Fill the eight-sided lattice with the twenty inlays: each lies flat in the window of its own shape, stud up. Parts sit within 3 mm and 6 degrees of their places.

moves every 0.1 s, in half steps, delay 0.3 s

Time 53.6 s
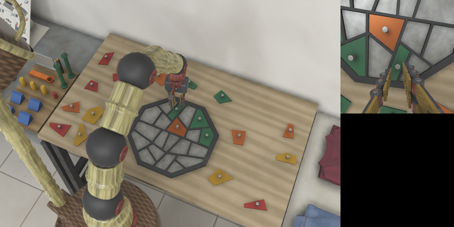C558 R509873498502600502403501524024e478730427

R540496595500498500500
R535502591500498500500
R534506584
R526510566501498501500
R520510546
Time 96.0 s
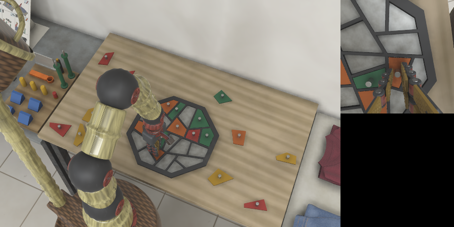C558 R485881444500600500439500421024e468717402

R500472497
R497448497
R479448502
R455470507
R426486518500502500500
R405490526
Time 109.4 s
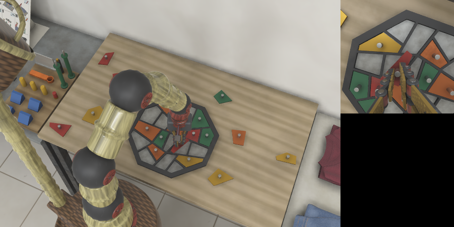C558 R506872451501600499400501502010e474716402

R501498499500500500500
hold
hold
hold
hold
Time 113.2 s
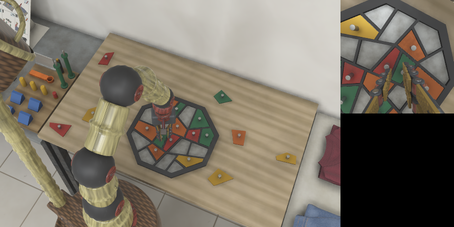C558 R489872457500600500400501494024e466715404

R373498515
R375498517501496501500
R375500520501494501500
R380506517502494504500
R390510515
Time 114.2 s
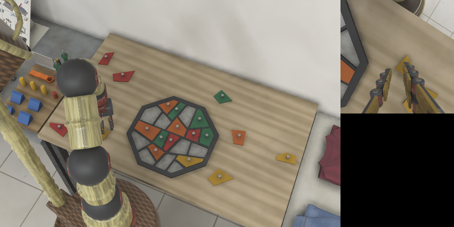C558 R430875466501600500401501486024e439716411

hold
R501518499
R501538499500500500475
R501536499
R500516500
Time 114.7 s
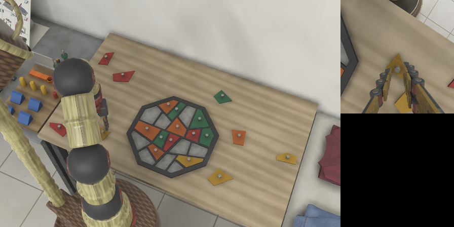C558 R428876466500600500401500485024e439718412

R500502497
hold
hold
hold
hold
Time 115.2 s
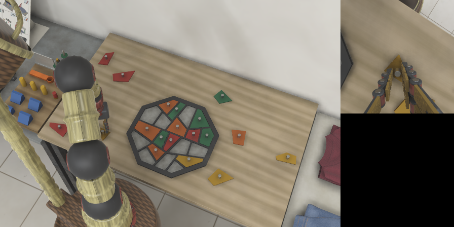C558 R428882467500600500401500485011e438721416

hold
R501476499
R504454496500498500500
R521444487500488500500
R543452472500478500500
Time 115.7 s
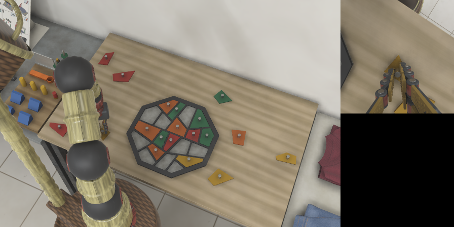C558 R428882467500600500401500485010e438720415

R572466458500464500500
R592476449500452500500
R604486442499444499500
R611490437500442497500
R613494436500440497500
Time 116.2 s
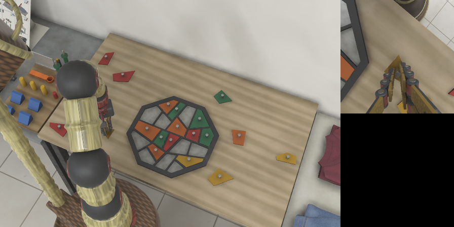C558 R439871461499600501406500466010e446712403

R613496436498440496500
R614498437498440496500
R614498437498440496500
R615500436498440496500
R613502436498440496500
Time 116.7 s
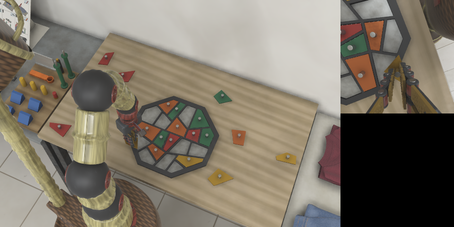C558 R467870446499600501436500423010e458709394

R607506439498442496500
R599508445498448496500
R578512455498460496500
R554510469499472499500
R529506484499484499500
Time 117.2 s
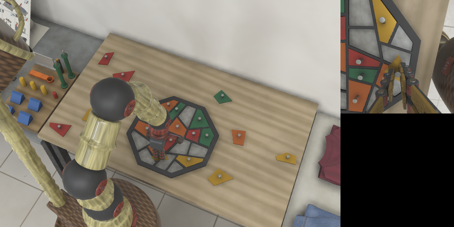C558 R496871430499600501483501402010e470710389

hold
hold
hold
hold
hold
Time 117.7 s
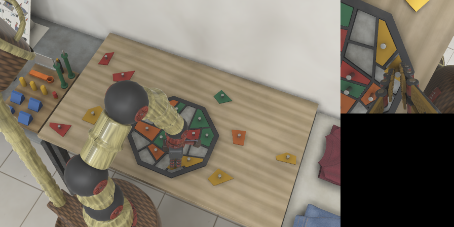C558 R506873425500600500500500400010e474711389

R500514497
R500530497
R499532499
R500520500501498499500
R500514497
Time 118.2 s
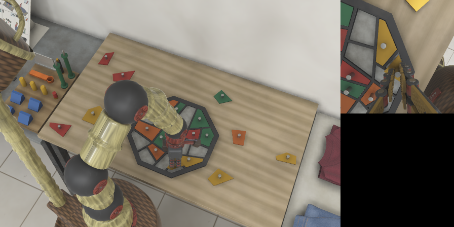C558 R505876425499600500500500400010e476713391

R498510496
R500504497
hold
hold
R501498499500500500514
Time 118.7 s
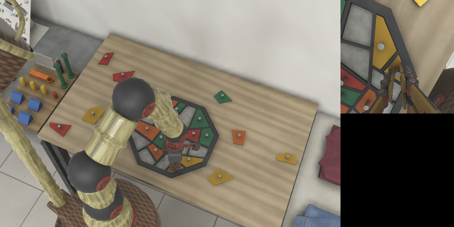C558 R505881425500600500501500400010e478715394

hold
hold
hold
hold
hold
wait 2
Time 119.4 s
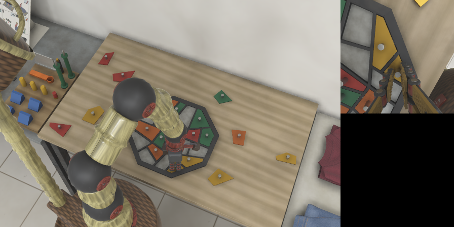C558 R506881425500600500501500400021e479716394

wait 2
R499472499
R503448497500502500500
R521448492500506500500
R545470484500512500500
R577486479500518500500
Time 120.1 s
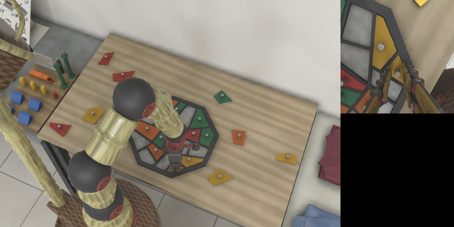C558 R506878426500600500501500400024e476712391

R600490476500524500500
R614494470500526500500
R618498468499528499500
R612504468499528499500
R602508473499526499500
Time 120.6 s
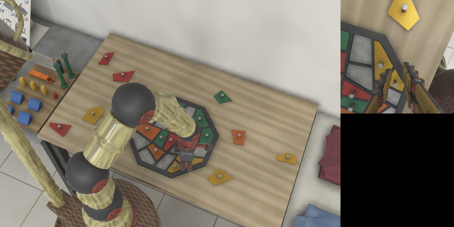C558 R522872421500600501486501401024e484713387

R581512478499520499500
R556512484500514497500
R527506489
hold
hold
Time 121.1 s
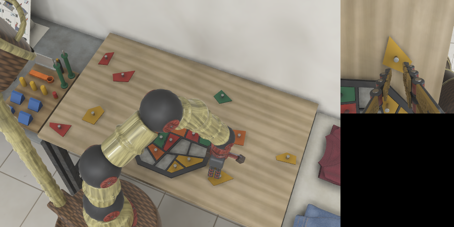C558 R548875415499600501465500406024e498719386

R497498500499500499500
hold
hold
hold
R497496500
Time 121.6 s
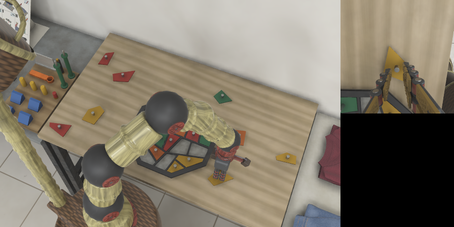C558 R551875414500600500464500407024e499719386

R496496502
R494496503
hold
hold
hold
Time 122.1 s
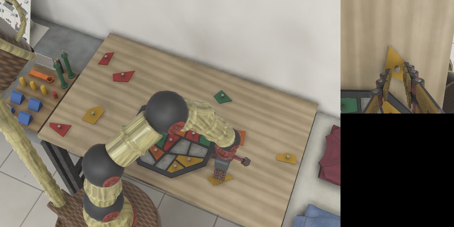C558 R550875414500600500464500407024e499719386

R497518500
R497536500500500500475
R496534499
R500516500
hold
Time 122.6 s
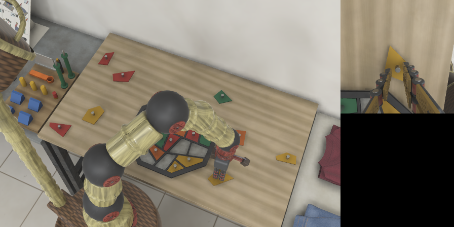C558 R550879415500600500464500407024e501721388

R497498497
hold
hold
hold
hold
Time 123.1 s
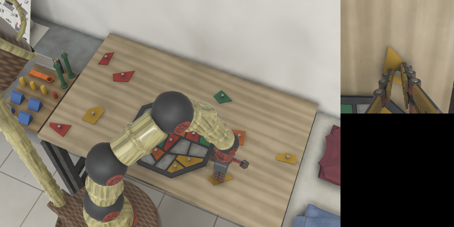C558 R550882414500600500464500407012e502723388

hold
hold
R499498499
hold
hold
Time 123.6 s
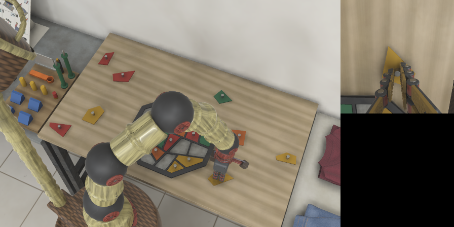C558 R550882415500600500464500407011e502723388

R499478499
R497456500500504500500
R490446507500518500500
R478452515500536500500
R467464527500560500500
R460474537500578500500
R456484541500590500500
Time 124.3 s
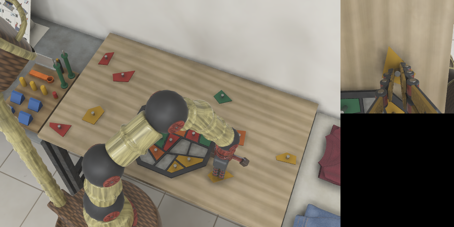C558 R549874416500600500452500412011e496718386

R452490543501594501500
R450492541501598501500
R450494541503598500500
R450496541503598500500
R450498541501598501500
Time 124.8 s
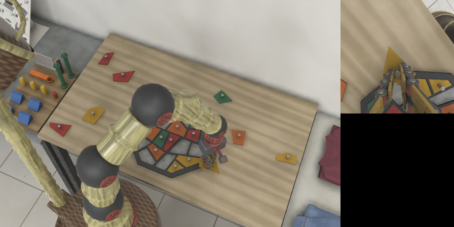C558 R537870426500600500404500472011e489715390

R452496543501598501500
R452496543501598501500
R453498541501600501500
R453500541501598501500
R456504538501592501500
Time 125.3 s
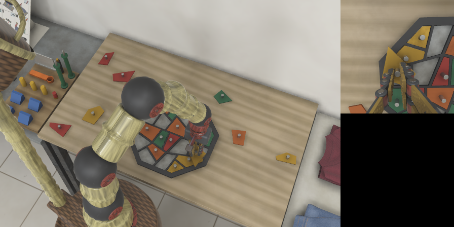C558 R525870438501600500417501555011e483714395

R459506535501584501500
R467510527503568500500
R478510518503548500500
R489504506501526501500
R497498500
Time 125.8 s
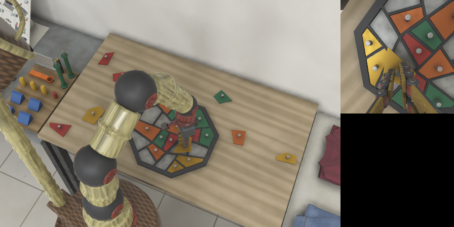C558 R514872448500600499479501598011e479715400

hold
hold
hold
hold
R503496497
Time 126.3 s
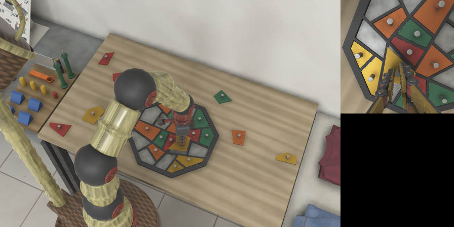C558 R512873449500600500490500600011e479716402

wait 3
R498512496500504500500
R498528496500506500500
R498530496
R501520499501502499500
R500512497
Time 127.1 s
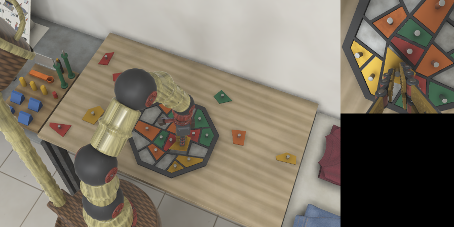C558 R512875449500600500492500600011e480718403

R498508496
R500502497
hold
hold
hold
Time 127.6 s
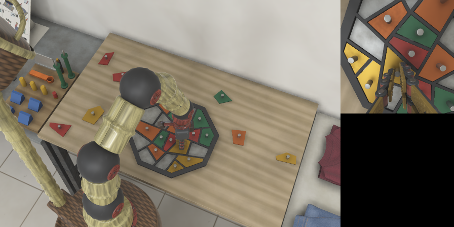C558 R512881448500600500494500600011e482720406

R500498497501500501514
hold
hold
hold
R500498497500500500500
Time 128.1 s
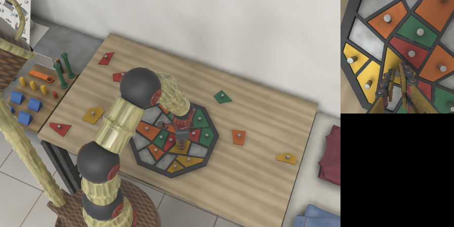C558 R512881449500600500493500600010e482720406

hold
hold
hold
hold
hold
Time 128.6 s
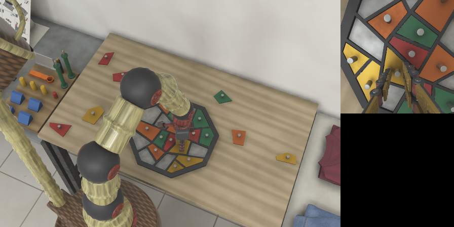C558 R512881449500600500493500600025e482720406

R501472499
R504450498
R524450503500502500500
R548472504500506500500
R583486514500510500500
R608492519500512500500
R622494522500512500500
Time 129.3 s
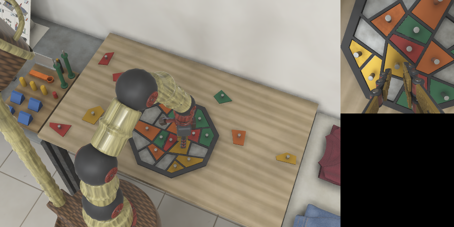C558 R517873449500600500495500600025e481717402

R628494521500512500500
R629494523499514499500
R628498524500514497500
R621504523500514497500
R610510521500512497500
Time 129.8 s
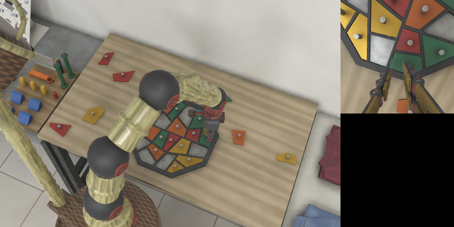C558 R548872456499600500507500600025e497725406

R587510516500508497500
R560510509501506499500
R528504505
hold
hold
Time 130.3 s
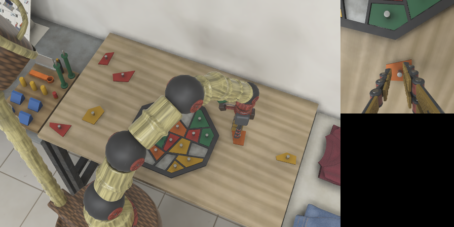C558 R574875461499600500516501599025e512736410

hold
hold
R499498499
R499498499
R497498500
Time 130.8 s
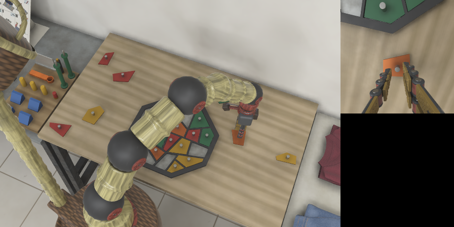C558 R575876461499600500516500599025e513737411

hold
hold
hold
R497518497
R497536497501500499475
R497536497
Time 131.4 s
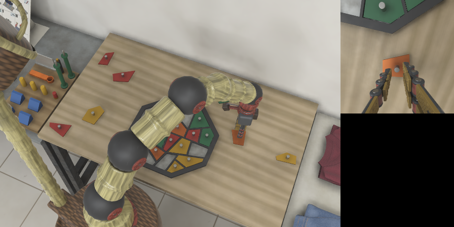C558 R575876461499600500516500599025e513737411

R500516500
R499502499
hold
hold
hold
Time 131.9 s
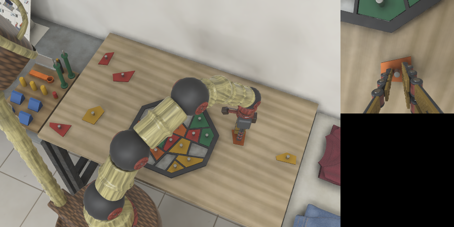C558 R574883461500600500516500599013e514740412

hold
hold
hold
hold
R497494500
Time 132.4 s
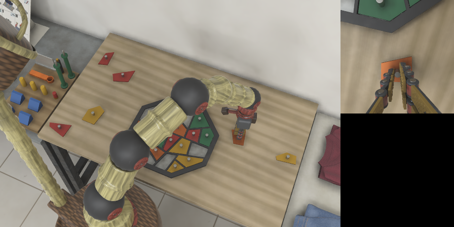C558 R574883461500600501516499599010e514740412

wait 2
R499494499
hold
R499492499
R499474499
R494454497500498500500
R480446492500486500500
R460454484499468501500
R440466476497448500500
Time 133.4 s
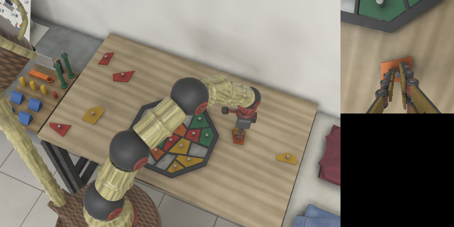C558 R575880461500600501516499599010e513737411

R423474471499432499500
R410484467500422500500
R407490465499418501500
R407496465499416501500
R407500465499418501500
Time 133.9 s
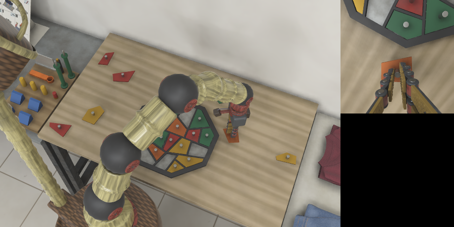C558 R561871456501600501475500597010e501726405

R411504466499422501500
R418508470499428501500
R437510477499442501500
R456510483499460501500
R477504489499480501500
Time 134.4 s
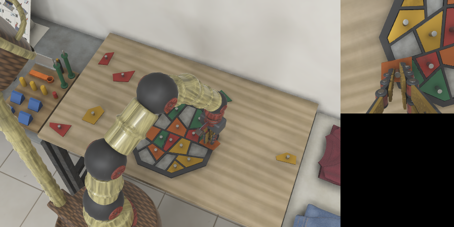C558 R538871447501600500417500556010e490719400

R491500495501492501500
hold
hold
R500514497500502500500
R500530497
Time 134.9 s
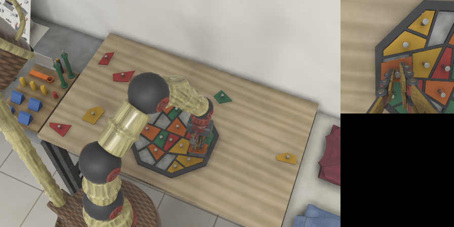C558 R530874445500600500406500533010e487718400

R500532497
R501518499
R500512497
R498508496
R499504499
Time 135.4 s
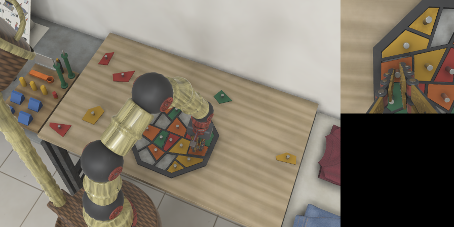C558 R530879445500600500406500534010e490722403

hold
hold
hold
R500496497
hold
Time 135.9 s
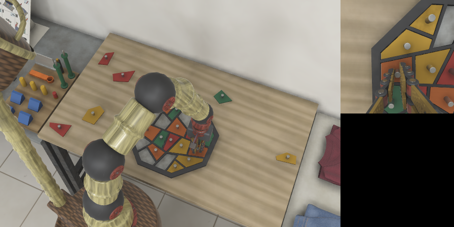C558 R530881444500600500406500534010e491723404

R501498496
hold
hold
hold
R500500497500500500514
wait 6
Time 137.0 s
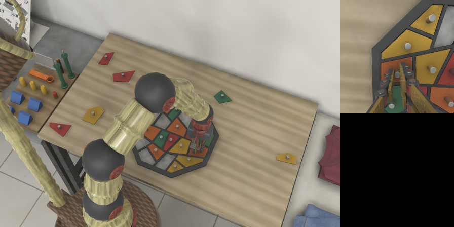C558 R530882444500600500406500534013e491723404

hold
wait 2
R499470499
R503446497
R524446495
R549470491
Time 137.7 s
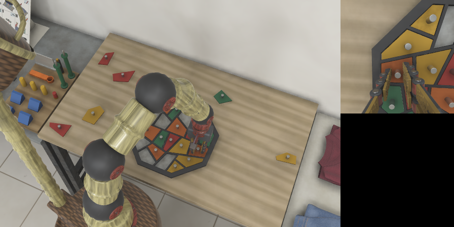C558 R530882444500600500406500534024e491722403

R586484490
R611490489500502500500
R628492486
R633494485499502499500
R634496483
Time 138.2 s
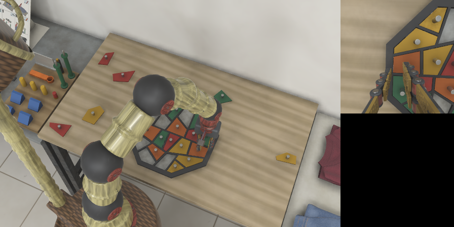C558 R542873443500600501406499534024e496721399

R633496485
R633496485
R634496486500502497500
R634498486
R631500486
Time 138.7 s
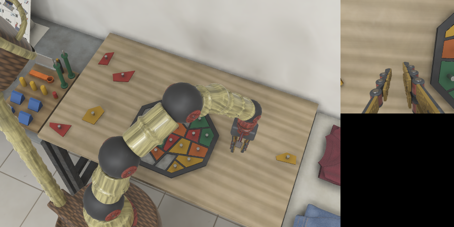C558 R577872440499600500406499535024e514732399

R624504488
R611508489500502497500
R587510492
R561510494
R530504498
